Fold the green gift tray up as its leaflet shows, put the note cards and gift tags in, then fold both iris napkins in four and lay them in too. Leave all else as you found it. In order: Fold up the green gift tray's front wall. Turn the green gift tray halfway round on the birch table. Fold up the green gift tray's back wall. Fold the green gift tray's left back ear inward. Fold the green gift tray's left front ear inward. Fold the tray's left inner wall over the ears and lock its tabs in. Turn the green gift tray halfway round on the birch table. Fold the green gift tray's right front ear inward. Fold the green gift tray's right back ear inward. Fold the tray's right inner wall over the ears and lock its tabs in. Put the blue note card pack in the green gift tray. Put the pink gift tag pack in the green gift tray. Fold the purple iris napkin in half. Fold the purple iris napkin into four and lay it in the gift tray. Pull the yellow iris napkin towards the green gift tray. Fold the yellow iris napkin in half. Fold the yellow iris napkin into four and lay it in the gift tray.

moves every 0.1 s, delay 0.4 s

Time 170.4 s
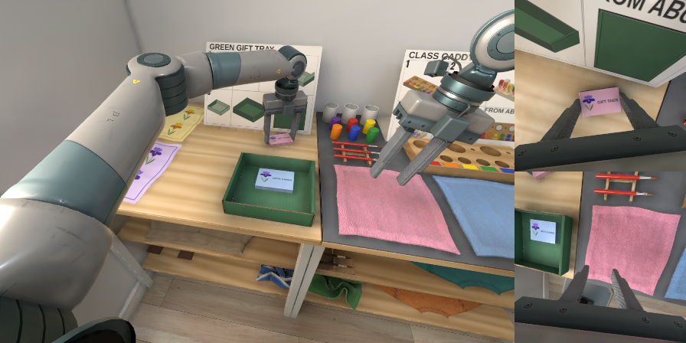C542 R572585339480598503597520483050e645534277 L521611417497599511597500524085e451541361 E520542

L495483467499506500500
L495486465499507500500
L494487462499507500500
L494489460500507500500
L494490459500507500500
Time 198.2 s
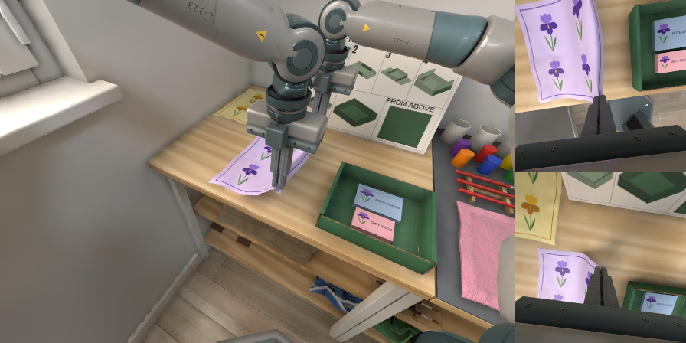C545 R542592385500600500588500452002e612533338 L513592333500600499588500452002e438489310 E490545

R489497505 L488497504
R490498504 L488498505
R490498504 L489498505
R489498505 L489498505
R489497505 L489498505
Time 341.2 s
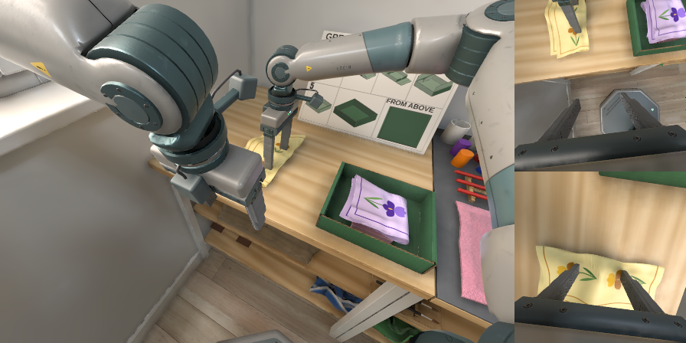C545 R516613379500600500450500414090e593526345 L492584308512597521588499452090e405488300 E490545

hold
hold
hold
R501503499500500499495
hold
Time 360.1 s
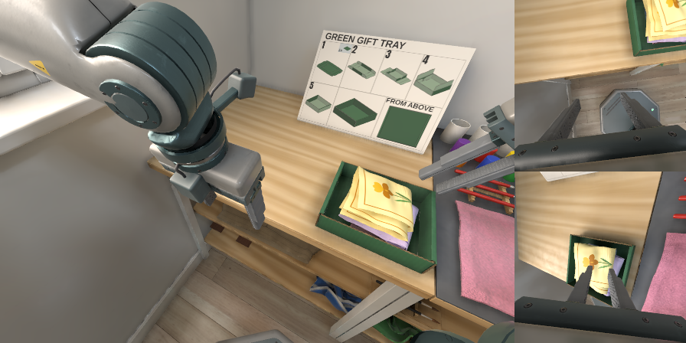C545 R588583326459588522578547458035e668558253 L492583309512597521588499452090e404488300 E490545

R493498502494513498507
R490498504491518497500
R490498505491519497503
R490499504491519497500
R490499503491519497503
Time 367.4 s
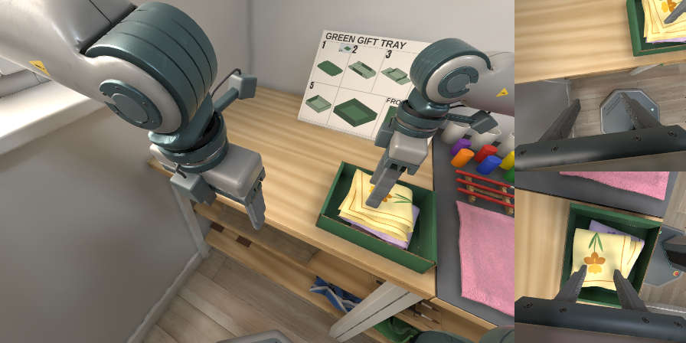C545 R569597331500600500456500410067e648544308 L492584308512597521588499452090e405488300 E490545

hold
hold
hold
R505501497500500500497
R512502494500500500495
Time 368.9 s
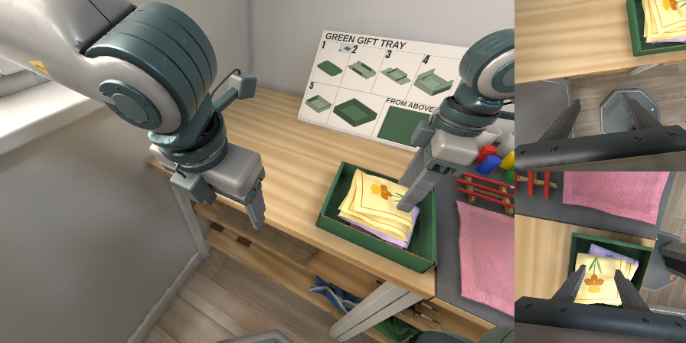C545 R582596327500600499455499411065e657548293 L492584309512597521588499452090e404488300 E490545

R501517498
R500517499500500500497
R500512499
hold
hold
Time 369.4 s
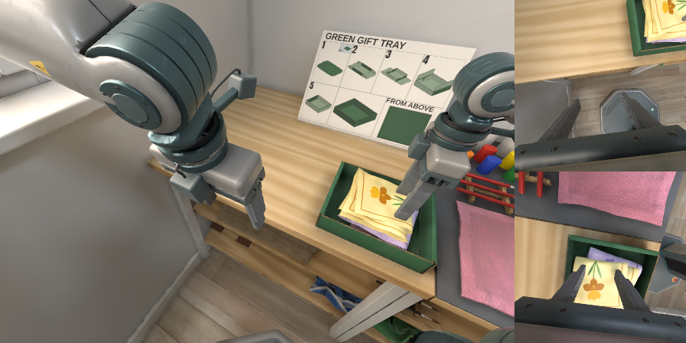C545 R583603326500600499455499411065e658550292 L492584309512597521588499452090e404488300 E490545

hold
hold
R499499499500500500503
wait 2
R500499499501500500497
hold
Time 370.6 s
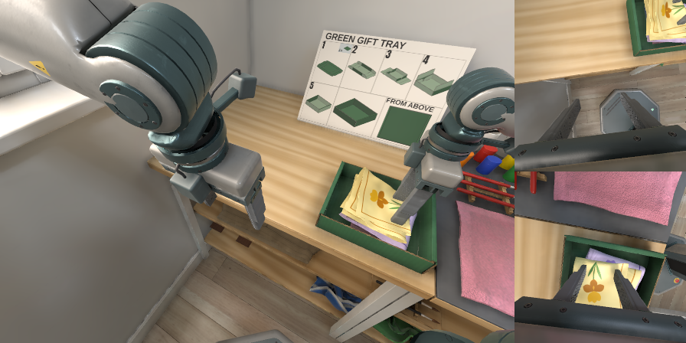C545 R583607326500600500455500411062e659551290 L492584309512597521588499452090e405488300 E490545

R499501499
hold
R499501499500500500497
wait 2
R500501499
hold
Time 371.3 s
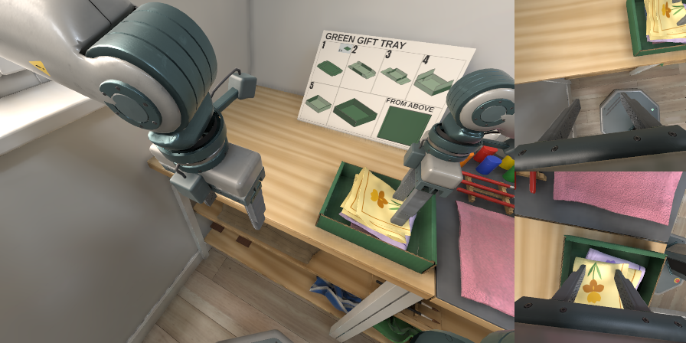C545 R583607326500600500455500411064e659551290 L492584309512597521588499452090e405488300 E490545

hold
R499500499500500500503
R499501499
hold
R499501499500500500497
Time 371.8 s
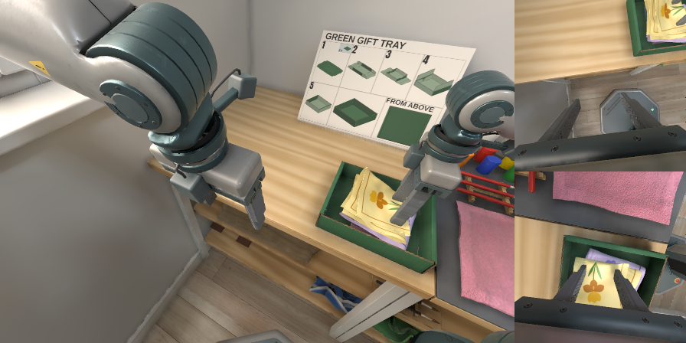C545 R583608326500600500455500411062e659551290 L492584309512597521588499452090e405488300 E490545

R500501499
hold
R500501499
R499501499
hold
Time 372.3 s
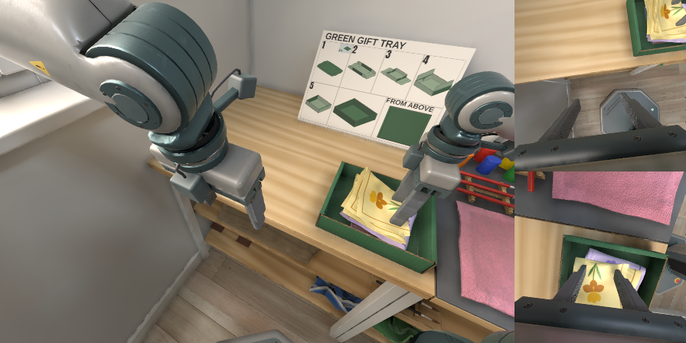C545 R583608326500600500455500411062e659552290 L492584309512597521588499452090e405488300 E490545

R499502499
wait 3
R500491499
R500481499
R499473499500500500503
R498471499500500499506
R498471500
R498471501500500500505
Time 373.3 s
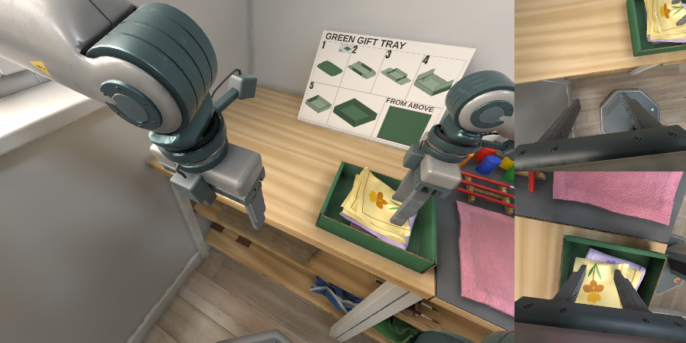C545 R583606326500600500455500411062e659551290 L492584309512597521588499452090e405488300 E490545

R497471501500500500500
R496471502500500500508
R495471503
R495472503500499499509
R494472504
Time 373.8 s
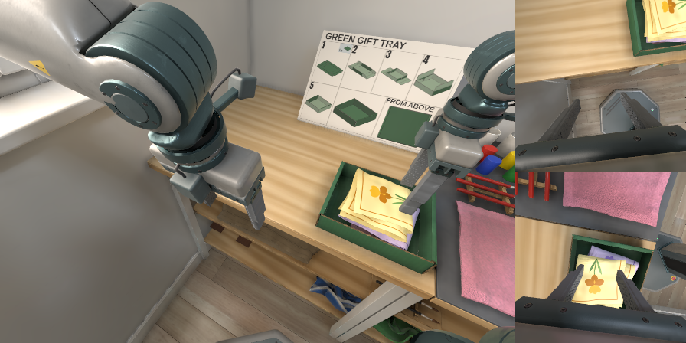C545 R583593327500600500455500411073e657547293 L492584309512597521588499452090e405488300 E490545

R494474504e491486513
R495481503
hold
hold
hold
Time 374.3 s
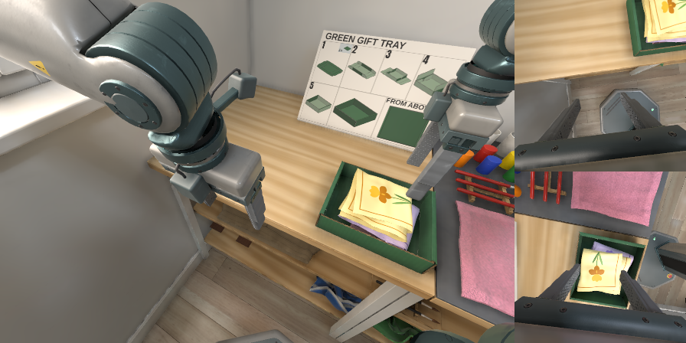C545 R580580329501600500456500410090e653543299 L492584309512597521588499452090e405488300 E490545

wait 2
R494491496502497501506
R488482494505493502512
R484475492507491503500
R483474492508490503506
R483474492507490503500
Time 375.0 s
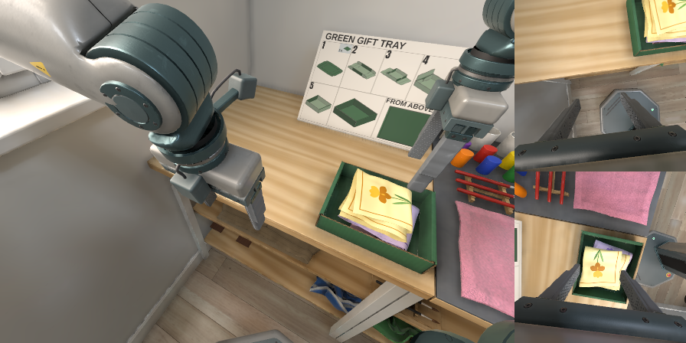C545 R580578329501600500456500410090e653541300 L492584309512597521588499452090e405488300 E490545

R482475492507490502506
R482475493507490502500
R482475492507490502506
R483474492507490503500
R484476492507491503500
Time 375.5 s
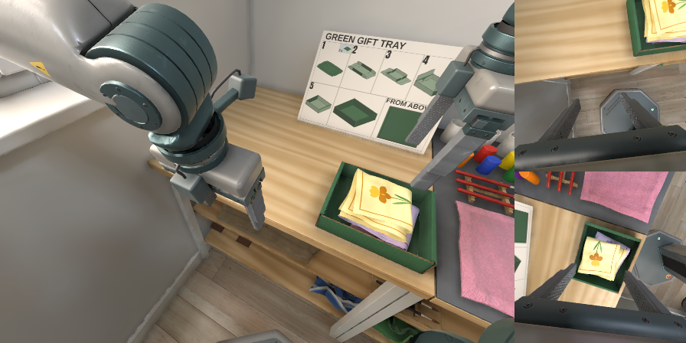C545 R573568326496599510469509405114e650536303 L492584309512597521588499452090e405488300 E490545

R489483494505494502500e497490500
hold
hold
R499499499
hold
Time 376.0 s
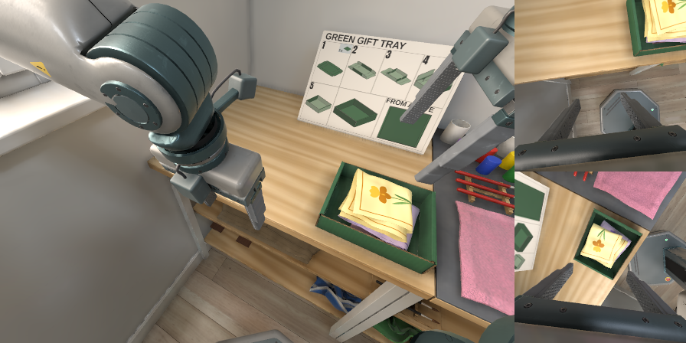C545 R566557323490597521483519403120e647529305 L492584309512597521588499452090e405488300 E490545

R499499499
hold
hold
hold
hold
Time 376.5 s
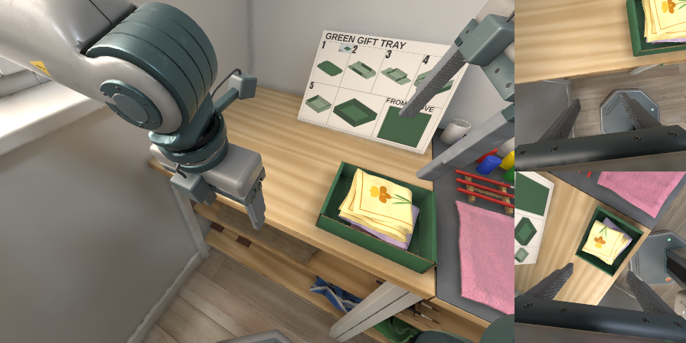C545 R565556323489597521484520403120e647529304 L492584309512597521588499452090e405488300 E490545

hold
hold
hold
hold
hold
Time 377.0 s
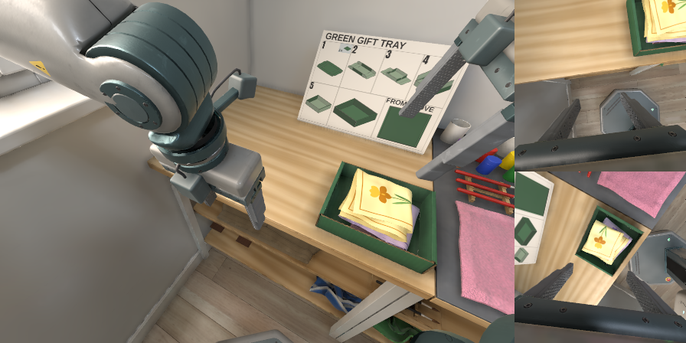C545 R565556323489597521484519403120e647529304 L492584309512597521588499452090e405488300 E490545

hold
hold
hold
hold
hold
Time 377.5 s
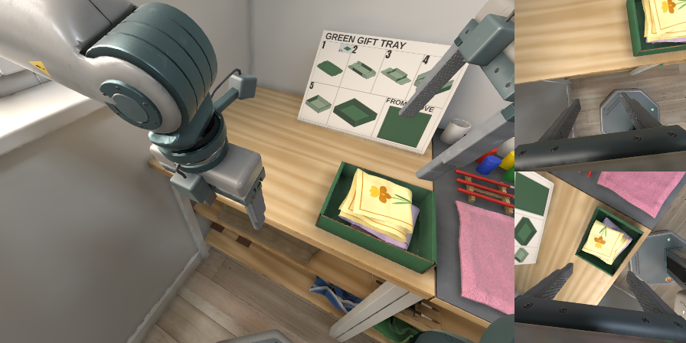C545 R565556323489597521484519403120e647529304 L492584309512597521588499452090e405488300 E490545

done
